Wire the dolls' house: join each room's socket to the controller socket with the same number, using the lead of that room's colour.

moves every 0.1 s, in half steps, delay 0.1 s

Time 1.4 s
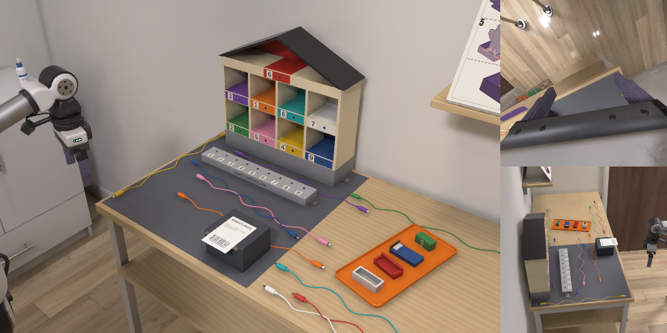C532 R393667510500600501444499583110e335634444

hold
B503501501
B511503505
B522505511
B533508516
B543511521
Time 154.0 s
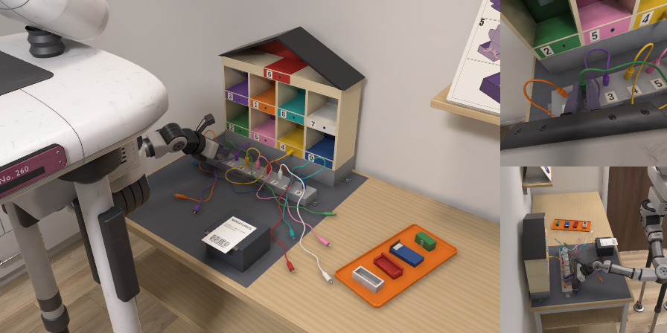C532 R477705597559554560571501429010e368681510

R500514500
R500520500
R500524500
R500528500
R500524500
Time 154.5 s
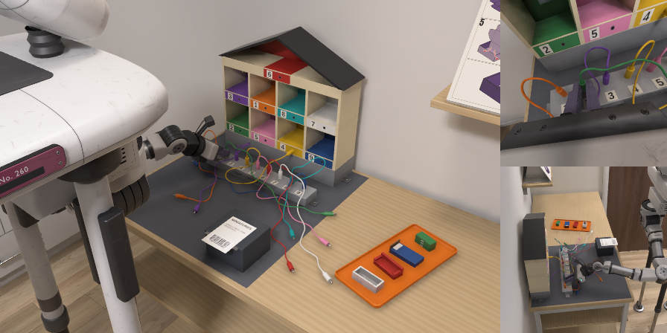C532 R477706597559554560571501429010e368682510

R500524500
hold
hold
R500510500e499486510
R500500500e497480511
R500498500
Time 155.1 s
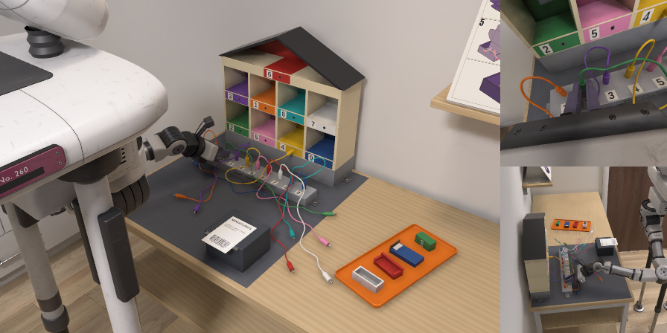C532 R477706597559554560571501429010e368681510

hold
hold
R500496500500500500516
hold
hold
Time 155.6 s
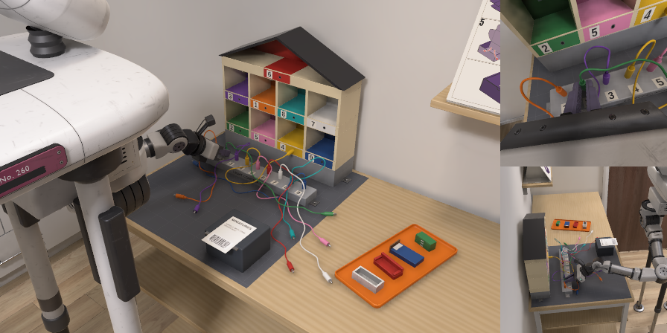C532 R477706597559556559571501429010e368680511

R500496500501500499500
hold
hold
hold
hold
R492490492
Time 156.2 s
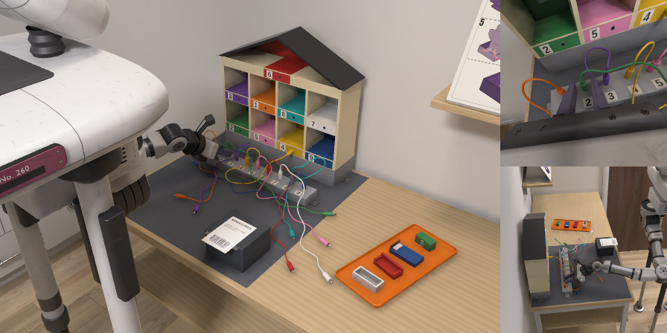C532 R477705597559555559571501429026e368680511

R476468476
R458446458499506501500
R446434441496516504500
R455434426494524508500
R480442412493526510500
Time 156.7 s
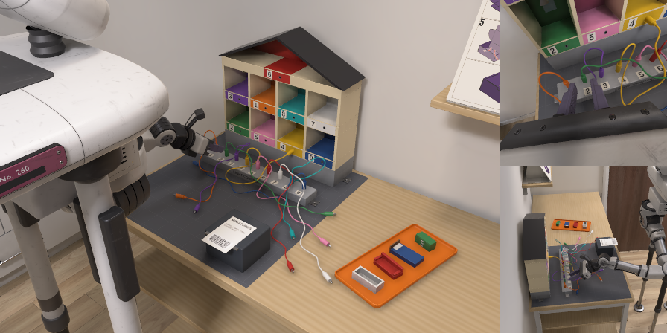C532 R468694587562557554566501425026e356667503

R516456402492526508500e475432486
R550472402492526508500
R574484407493528510500
R588492412494528511500
R589494417496526510500
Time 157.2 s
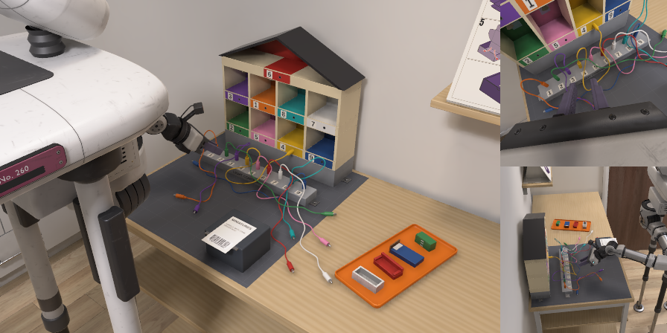C532 R477686563567566535546501411026e356655507

R589494417496526510500
R588494415496526510500
R586494417494526511500
R588496418496526510500
R589498422496526510500
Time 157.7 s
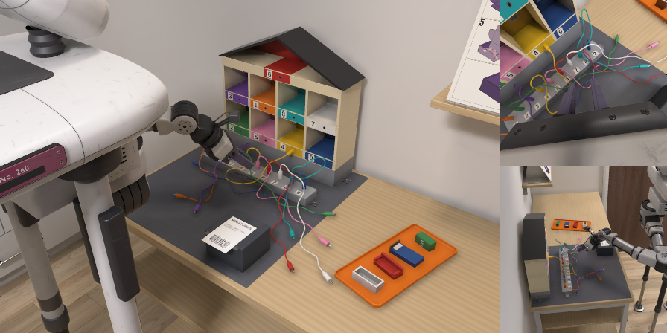C532 R497685543566572519527501404026e369650522

R593508429497524511500
R599520441499524510500
R599538458499526510500
R596552477499526510500
R589560496500524511500
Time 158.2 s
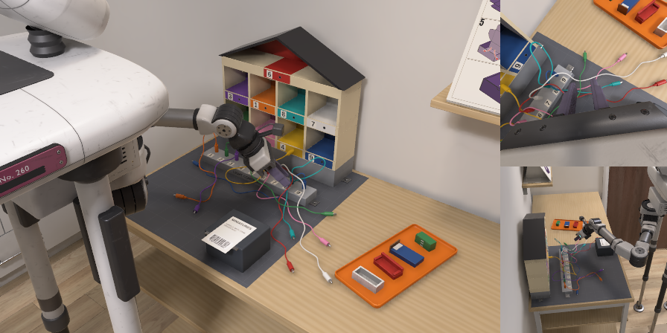C532 R522689526561579503505501400026e396646540

R578562510500520508500
R552548516500514506500
R523524509
hold
hold
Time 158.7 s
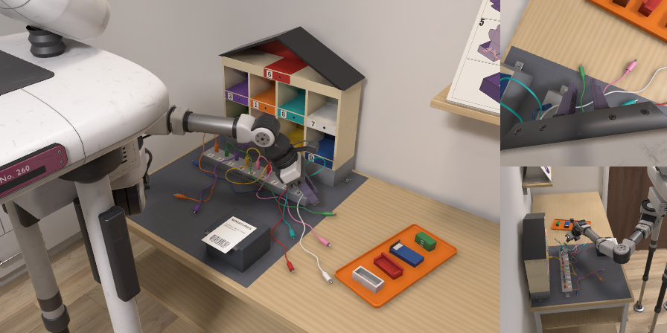C532 R538701527556583494489500401026e416650545

R499500501
R514516500500500494500
R541540499499500484500
R551556497499500479500
R540554497499498482500
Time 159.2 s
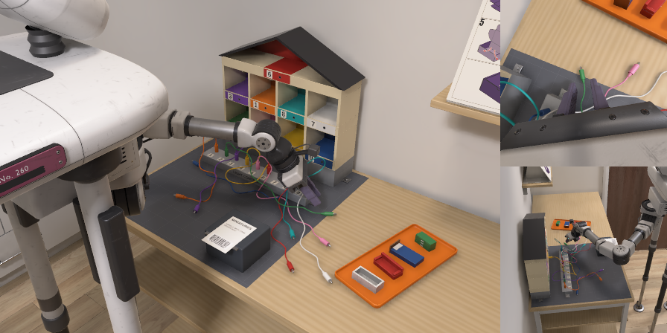C532 R543706527561579494489500401026e418658544

R521542499500498489500
R508530500
R501520501
hold
hold
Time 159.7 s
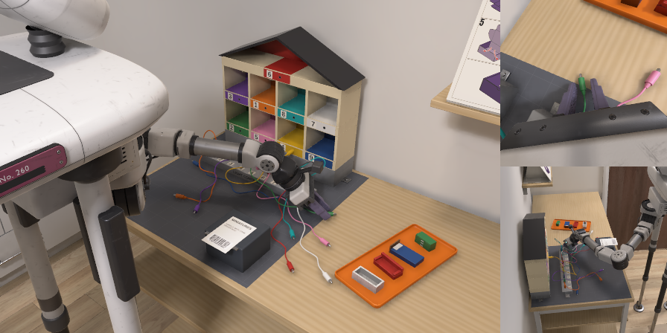C532 R547714526567574494490501400026e419664543

R500502500500500500474
hold
hold
hold
hold
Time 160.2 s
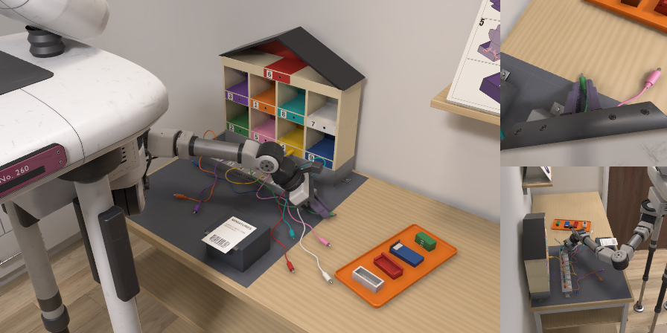C532 R547714526567574494490501400011e419664543

R500502500
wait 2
R499478499
R494452500500498500500
R482422499500492500500
R463410497500484500500e465446504
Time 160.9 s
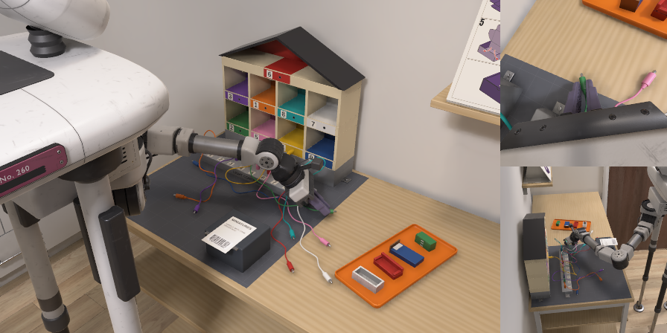C532 R547710526567574494491501400011e418662543

R439412496500480500500e441450497
R419424496500478500500
R404440500500478500500
R397452507500478500500
R394462521500478500500
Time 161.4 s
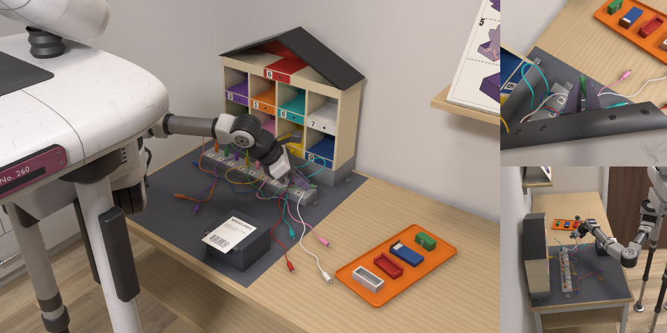C532 R527689526567574507510501400011e397650540

R395468537500478500500
R400476552500478500500
R402482564499478501500
R407486571499478501500
R409490576500478500500
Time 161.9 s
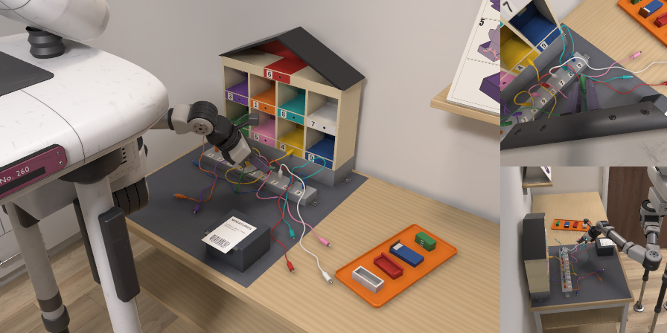C532 R501682538564574520529501404011e371648525

R412492579500478500500
R414490581500478500500e446494443
R419490586500476500500e460492455
R426490593500476500500e475496469
R439492600500478500500e490496487
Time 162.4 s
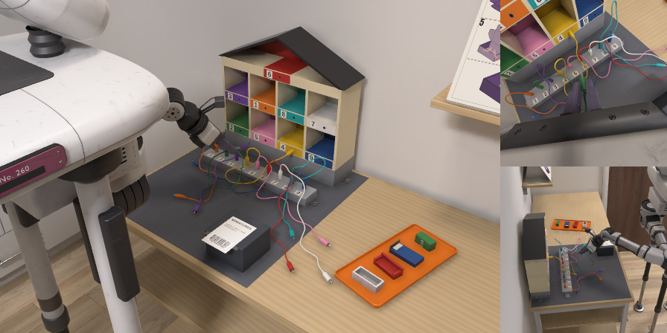C532 R481679557560574531546500411011e360647513

R452492607500478500500
R473494612500476500500
R490502615501476501500
R506522610501478501500
R517544602501478501500
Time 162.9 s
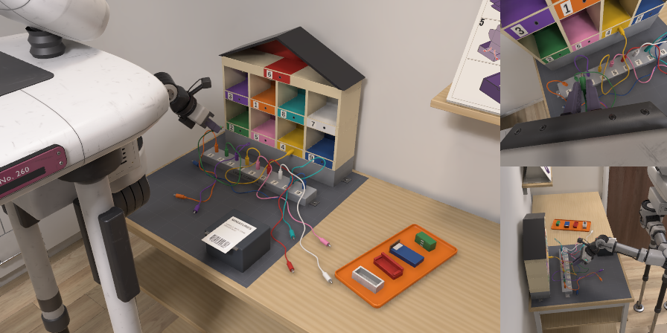C532 R472678588551574543565500424011e365646519

R527566583500478500500
R532576564500480500500
R530570541501486499500
R523554525
R514530511501498501500
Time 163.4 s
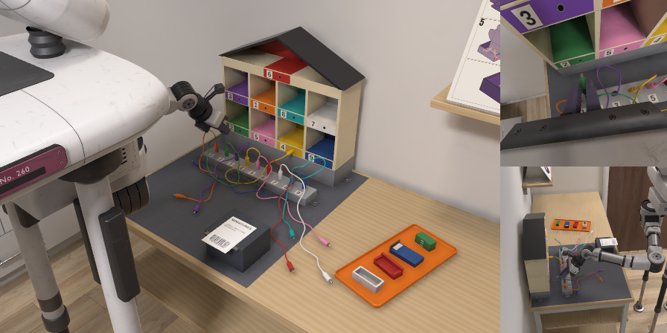C532 R478692605544574551575500434011e375652527

hold
hold
hold
hold
R510504510
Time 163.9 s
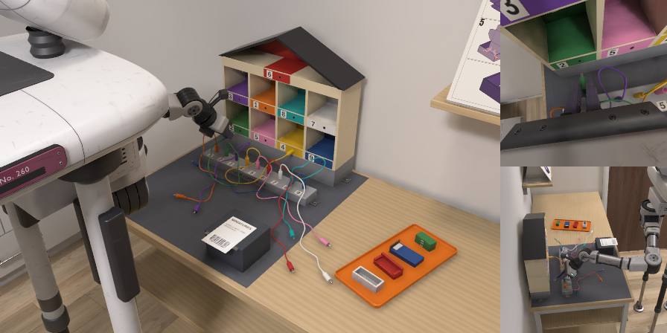C532 R479696607543574552576501435011e377654528

R520508520
R521508521
R514504517501502499500
R508500511
R506500508
